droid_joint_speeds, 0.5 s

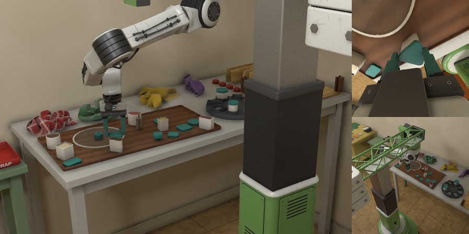R joints -106 83 124 113 -68 -62 8, 527 261 83, 0 0 -100, -38 -92 0, 54. Torso joints 578. Base. Camera -1069 922 810, 80 -47 -37, -51 -86 -3

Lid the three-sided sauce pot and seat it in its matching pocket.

[0.00, -0.05, 0.03, -0.04, 0.04, 0.02, 0.00, 0.54, 0.000, 0.000, 0.000, 0.000]
